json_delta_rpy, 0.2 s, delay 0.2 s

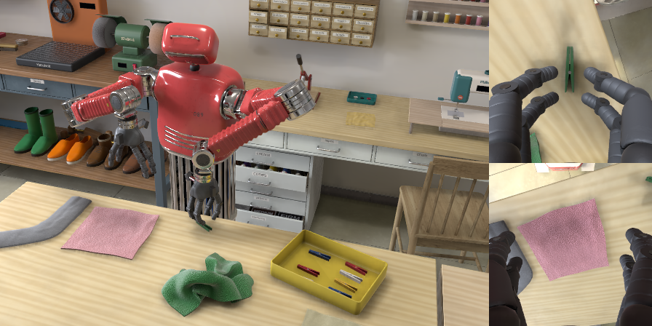R 470 40 204, 0 0 -100, 0 100 0, 126, tips 18 -74 147, 18 74 147, -18 74 147, -18 -74 147. L 395 273 45, 0 0 -100, -96 28 0, 30, tips 18 23 147, 18 -23 147, -18 -23 147, -18 23 147. Camera 1613 1100 1074, -76 -43 -49, -50 87 2

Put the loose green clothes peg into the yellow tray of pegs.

{"left": {"position": {"x": -0.2, "y": -0.1, "z": -0.9}}}
